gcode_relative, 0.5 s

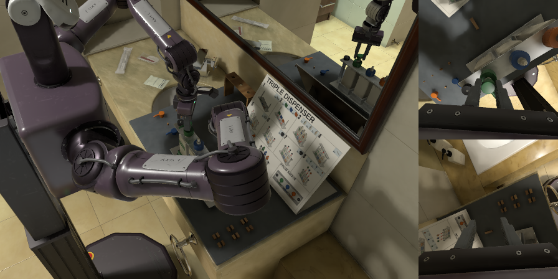R 439 -273 229, 24 -20 -95, -90 31 -29, 46. L 417 77 208, 0 0 -100, -62 -78 0, 24. Base. Camera 31 -716 1080, 35 58 -73, 87 -50 1

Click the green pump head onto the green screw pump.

T2 G91 G1 X-0.4 Y0.1 Z-1.9 A0.1 B0.1 C0.0 S36.1
